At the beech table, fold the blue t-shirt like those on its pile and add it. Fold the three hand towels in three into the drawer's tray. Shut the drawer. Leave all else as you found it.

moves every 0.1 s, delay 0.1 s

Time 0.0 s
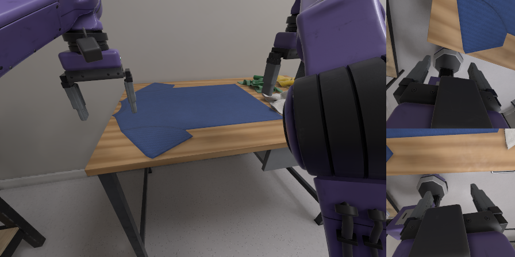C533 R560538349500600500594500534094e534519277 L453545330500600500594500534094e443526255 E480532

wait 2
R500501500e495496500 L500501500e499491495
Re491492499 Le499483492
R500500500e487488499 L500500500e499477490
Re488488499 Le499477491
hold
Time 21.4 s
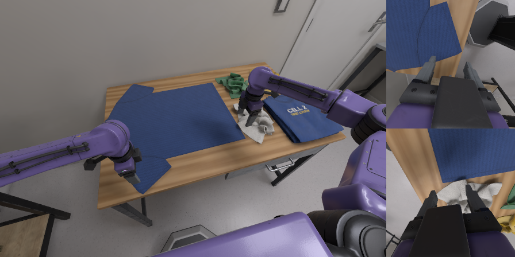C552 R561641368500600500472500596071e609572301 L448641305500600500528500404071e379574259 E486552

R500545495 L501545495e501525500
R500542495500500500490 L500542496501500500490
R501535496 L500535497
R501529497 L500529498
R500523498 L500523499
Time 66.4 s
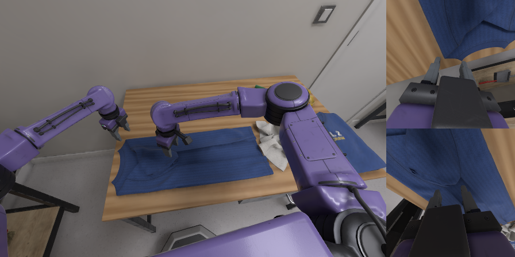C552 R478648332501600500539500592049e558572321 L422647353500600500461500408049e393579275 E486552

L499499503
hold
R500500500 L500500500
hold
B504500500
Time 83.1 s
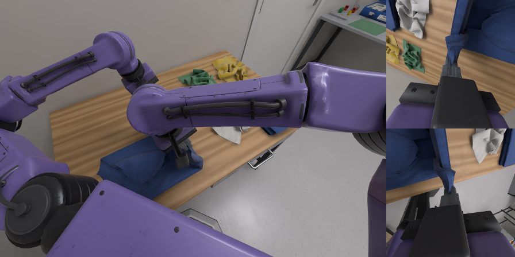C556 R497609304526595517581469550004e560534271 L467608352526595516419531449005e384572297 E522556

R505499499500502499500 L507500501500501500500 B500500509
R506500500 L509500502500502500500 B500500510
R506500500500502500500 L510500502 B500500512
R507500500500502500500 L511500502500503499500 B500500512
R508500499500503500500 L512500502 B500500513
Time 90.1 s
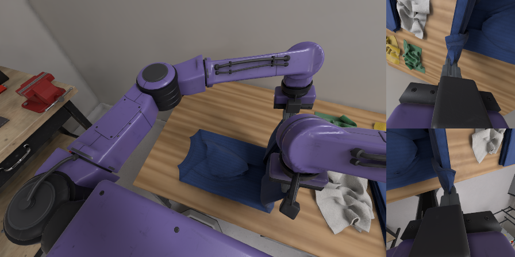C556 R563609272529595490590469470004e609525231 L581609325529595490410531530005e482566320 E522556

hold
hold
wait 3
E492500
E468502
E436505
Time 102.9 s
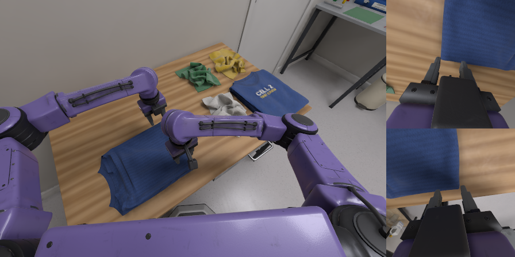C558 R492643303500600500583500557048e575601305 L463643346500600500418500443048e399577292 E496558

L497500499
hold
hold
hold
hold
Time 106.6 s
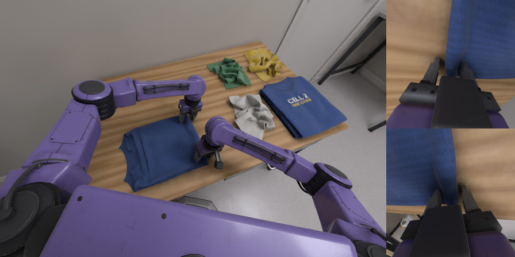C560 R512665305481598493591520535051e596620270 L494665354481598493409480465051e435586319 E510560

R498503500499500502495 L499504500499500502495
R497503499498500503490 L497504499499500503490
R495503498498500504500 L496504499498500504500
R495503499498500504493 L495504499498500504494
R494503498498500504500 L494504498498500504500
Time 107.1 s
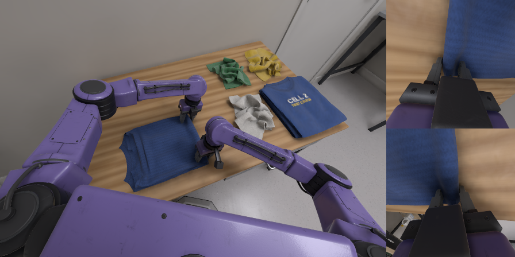C560 R511665304479597492591523535035e596620270 L493665353478597492409477465035e435586319 E510560

R494502499498500505494 L493504498498500504494
R493503498498500505500 L493504498498500504500
R494502499499500504493 L493504498498500504493
R494502498499500503500 L493504498
R495502499499500502494 L494503498499500502494
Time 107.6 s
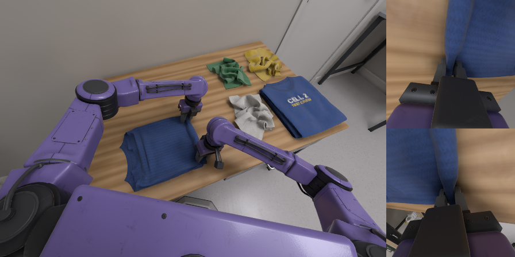C560 R509665304474596490590528535023e596621268 L491665353474596490410472465024e436585319 E510560

R495502499 L493503498
R496501499500500500493 L494502499500500501493
R496501499500500500500 L495502499
R496501499 L496502499
hold
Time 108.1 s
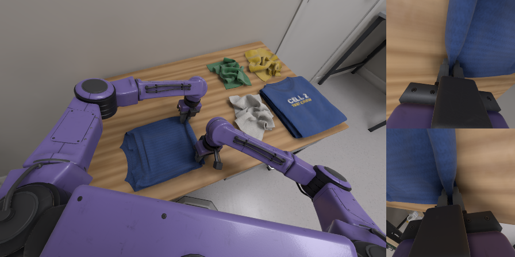C560 R508665303472596490589529535014e596621268 L490665352472596490411471466014e436585319 E510560

L497502500
hold
R499501500500500500490 L498502500500500500494
hold
R499501500500500500496 L498502500
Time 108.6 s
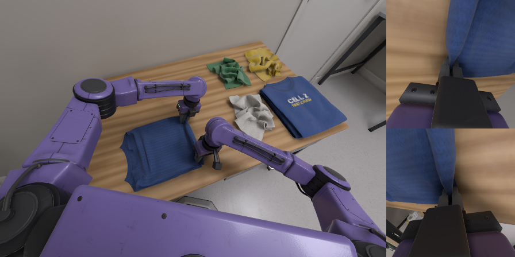C560 R507665303472595490589530534011e595621268 L489665352472596490411470466010e436584319 E510560

hold
L498503501500500499496
hold
hold
hold
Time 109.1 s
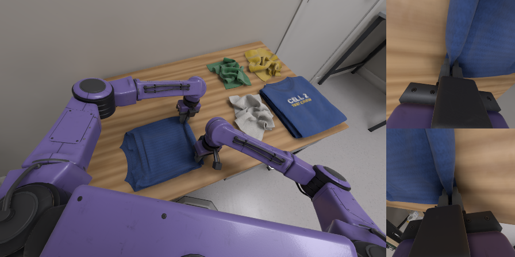C560 R507665303472595490589530534012e595621268 L489665352473596490411471466010e435584319 E510560

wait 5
R499501500 L498501501
R499500500 L498500501
R499498500 L498498501
R499496499e498500500 L498497500
R499493499e498499501 L497494500
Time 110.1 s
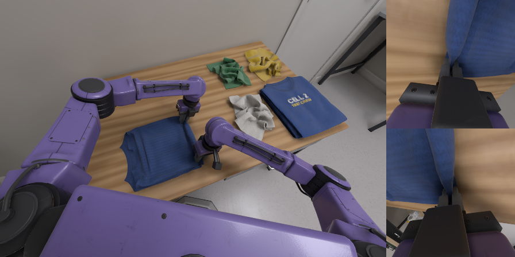C560 R507664303472595490589530534012e596621268 L489664351473596490411471466010e435584319 E510560

R499490499e498498503 L497491499
R498487499e499495505 L497488499
R498484499500500500490e499494507 L497485499500500501495
R497481499e499492509 L497481499
R497478499500500500495e499491510 L496478498
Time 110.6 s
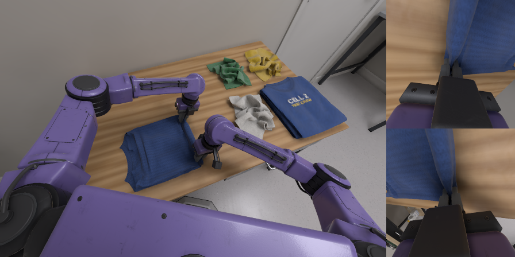C560 R507660302472596490589529534010e595620269 L488660351473596490411471466009e433582318 E510560

R496475498500500499495e498488512 L495474498500499500500
R496471498500500499495e497486514 L494471498500499499500e487486499
R494467497500500498500e496482517 L493467497e485484498
R493463497500500498500e495479520 L493463497500500498500e484482497
R492459497500500498500e494475522 L492459497e484478497
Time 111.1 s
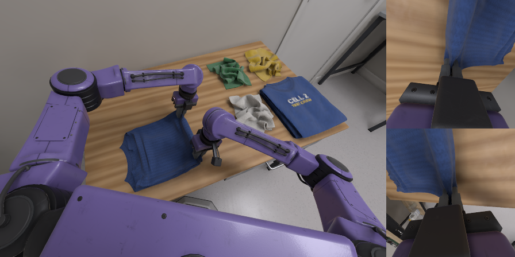C560 R505649302474596490590528534010e595615274 L486649350474596490411472465009e429576318 E510560

R492457497500500498500e493472523 L492456497500500498500e484476496
R492455497501500498500e493469523 L492454497501500498500e484475495
R492454496501500498500e492467522 L492454497e485475494
R492454496501500498500e491465521 L492454497501500498500e486476494
R493455496501500497500e491463520 L493455497501500498500e487477493
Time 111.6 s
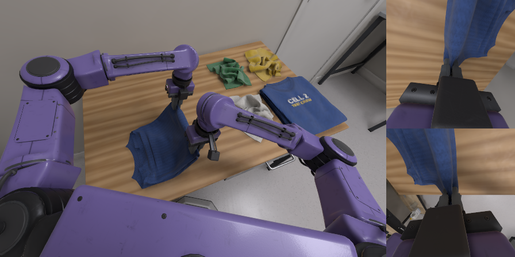C560 R501631300476597491590525535010e592604283 L483631349477597492410475465009e422567317 E510560

R494457497501499496500e490461519 L494456497501500497500
R494457498501500496500e488458518 L494457498501500496500
R495457498501500495500e487456516 L494456498501500496500
R494456498501500495500e489457513 L494456498501499495500
R495456498502500495500e486456511 L495456498502499495500
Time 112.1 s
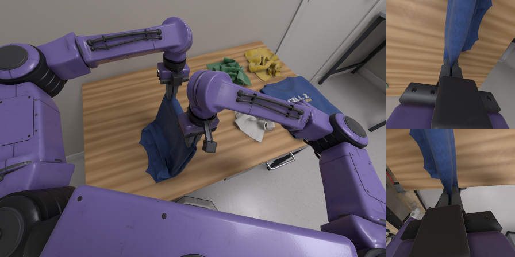C560 R499615300481598493591521535010e588588291 L480615348481598493409480465009e416558313 E510560

R495457498502500495500e488455508 L495457499502499495500
R496459498502500495500e488456505 L496458499502500496500e493487493
R496460499502500495500e488457503 L497459499502500496500e493482491
R497463499502500495500e488460501 L497463499502500495500
R499463500502499495500e489462499 L498464500502499495500
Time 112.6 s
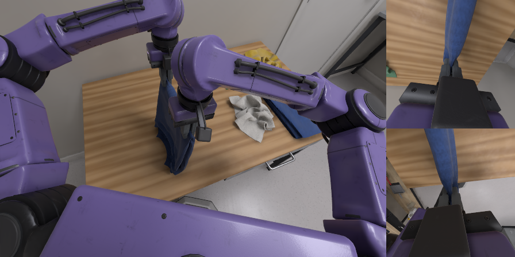C560 R497599299488599495593513535010e583571294 L479599347488599495408487464009e412552310 E510560

R502465502502497494500 L500465502502497494500
R507466505503494494500 L502466504503495494500
R514468510503492494500 L504467507503492494500
R520469514503492494500e504473492 L506469509503491494500
R524472517503491493500e507477491 L508471510503491494500
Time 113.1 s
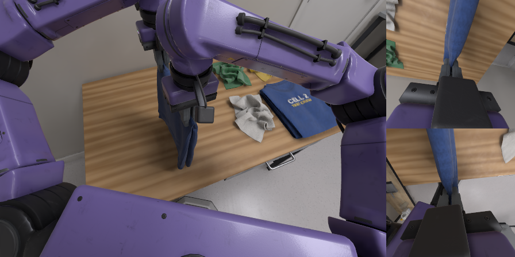C560 R499583301496600498591504542010e581556293 L479583349496600498409496459008e411546307 E510560

R526475518504491493500 L510475510504491494500
R526481518504490493500 L510481508505490494500
R526485519505489494500e512482489 L509486506505488494500
R525490519505487494500e514485489 L509490504506486494500
R525492519506485495500e515487489 L509492504506484494500
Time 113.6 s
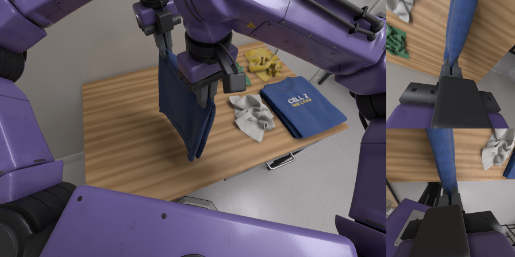C560 R510574308504600504584494553010e584548289 L482575352504600504416506446008e412542306 E510560

R524493519507483495500e515492491 L509493503507483495500
R525494520507483495500e516494491 L509494502507483495500
R525495520507483495500e516497492 L509494502507483495500
R525495521507483495500e517499492 L509495501506483495500
R525495522507483495500e517501492 L509495501506483495500
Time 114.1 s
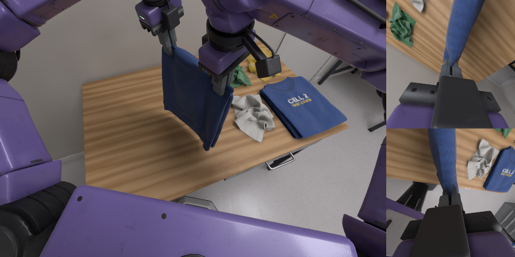C560 R520572316509599514570484570010e590544285 L486572353509598515431517430008e411540304 E510560

R526495523507483495500e516503493 L509495500506483496500
R527496523507483495500e517508494 L509496500507483496500
R527496524507483495500e517511495 L510496499507483496500
R528497525507483495500e518513495 L510497498507483495500
R528497525507484495500 L510497498507483495500
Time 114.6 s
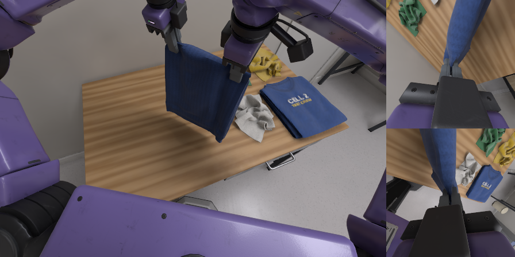C560 R529571324511596524552474581009e597546282 L489570353510596525448526419008e411538303 E510560

R527497525507484496500 L510497498506484495500
R525498524506485496500e515515496 L510497497506485496500e503494498
R523498522506486496500 L509498496505486496500
R521499520505488496500 L508499497505487497500
R519499518505489497500 L507499496504489497500
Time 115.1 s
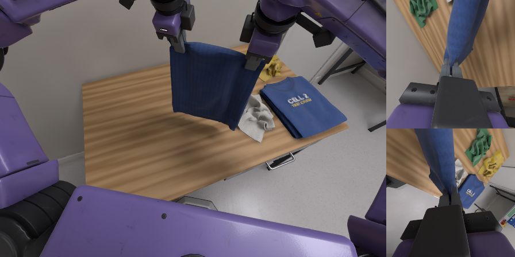C560 R540570335509593535530463588009e603552281 L493570352510593536470537412008e412535302 E510560

R516499516504491497500 L506499497504490497500
R514499514503492498500 L505499497503492498500
R512500511503494498500 L504499497503493498500
R508500507
R504500503501497499500
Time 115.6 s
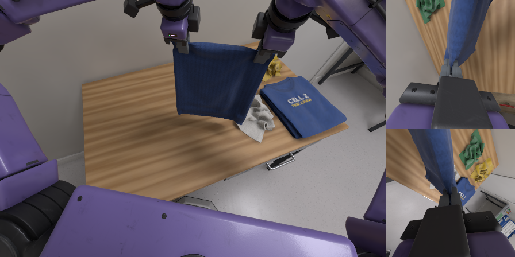C560 R547570341508591541518459589009e606558281 L496569351508591541483542411008e413533300 E510560

R501499501
hold
hold
L500500500
hold
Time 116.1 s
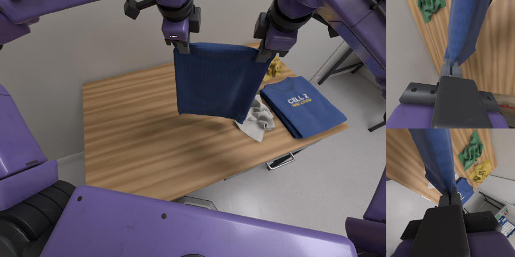C560 R547570342508591541516458589009e606559281 L496569351508591542484542411008e414532300 E510560

hold
hold
hold
hold
hold
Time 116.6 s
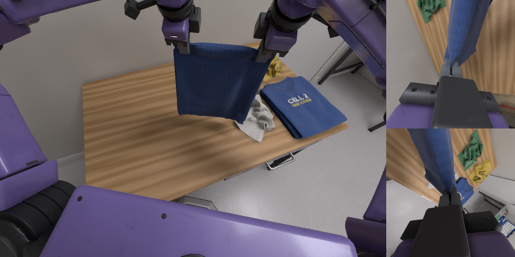C560 R547570342508591541516458589009e606559281 L496570351508591542484542411008e414533300 E510560

hold
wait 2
B500500496
B500500489
B500500480
B500500471
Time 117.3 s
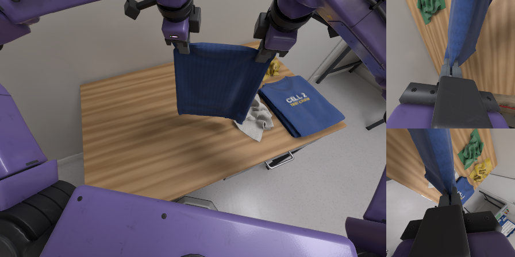C560 R547570342508591541516458589009e606559281 L496570351508591542484542411008e413533300 E510560

R502500499 L502500500 B500500462
B500500454
R502500499 B500500447
B500500441
L501499499 B500500434
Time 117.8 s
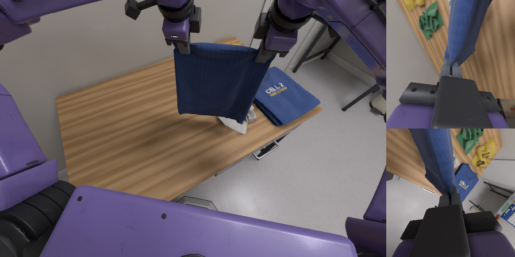C560 R547570342508591541516458589009e606560280 L496570351508591542484542411008e414533300 E510560

R501499499501501500500 B500500428
B500500423
B500500419
B500500415
B500500412
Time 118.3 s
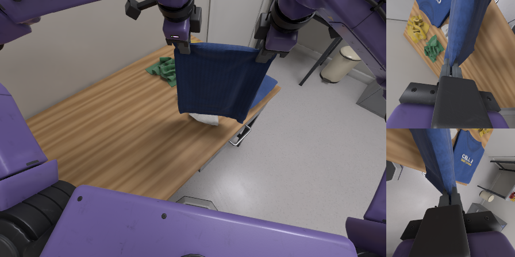C560 R548570342508590542516457589009e605559283 L496570351508591542484542411008e411532298 E510560

B500500411
R501500499 L501499499 B500500411
L501499499500501500500 B500500411
B500500411
B500500413
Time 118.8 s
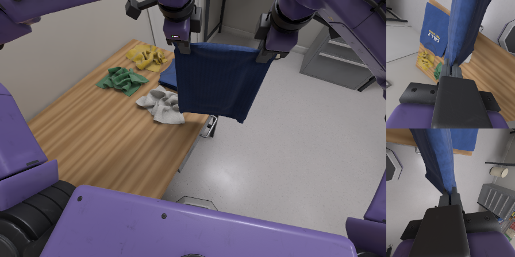C560 R548570341508590542516457589009e605560283 L497569351508591542484542411008e411532298 E510560

B500500416
L499500500 B500500421
B500500425
B500500430
R499499500 B500500436
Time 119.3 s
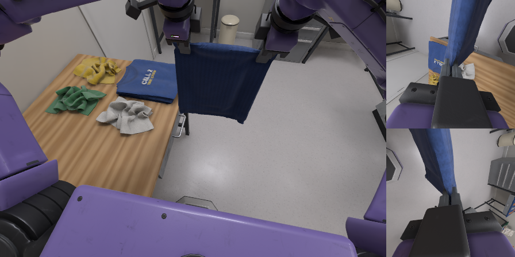C560 R548570341508590542516457589009e607560280 L497570351508591542484542411008e414532300 E510560

L499499499 B500500443
B500500451
B500500458
R498499500 L498500499 B500500467
B500500475
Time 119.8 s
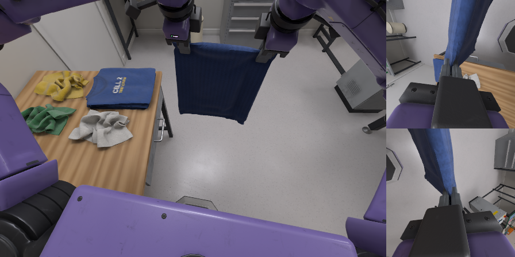C560 R548570342508590542516457589009e606560282 L496569351508591542484542411008e413532299 E510560

R498500500 L498500500 B500500484
R498500500
B503500498
B508500500
B515500500
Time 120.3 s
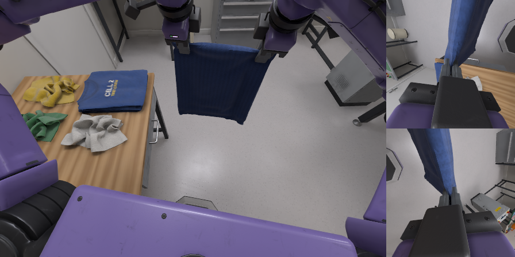C560 R547570342508590542516457589009e606559281 L496569351508591542484542411008e413533301 E510560

R501501502499500501500 L500501502500500501500 B522500501
B529500500
B535500500
B541500500
R500500501 B547500500
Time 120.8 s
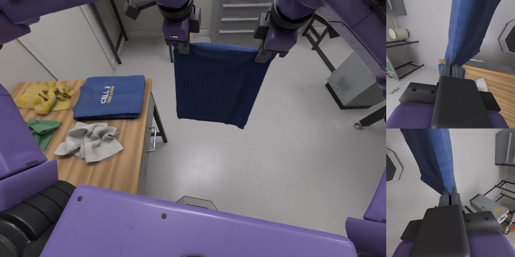C560 R547570342507591542516458589009e606560281 L496569351507591542484543411008e414532301 E510560

B552500499
B557500499
B562500499
B566500500
B570500499
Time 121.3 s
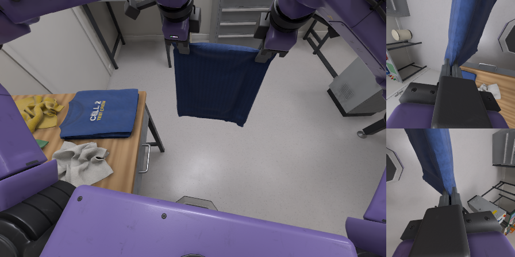C560 R547570342507591541516458589009e606560278 L496569351507590542484543411008e413532297 E510560

B573500499
B575500499
B577500500
B579500500
B579500499
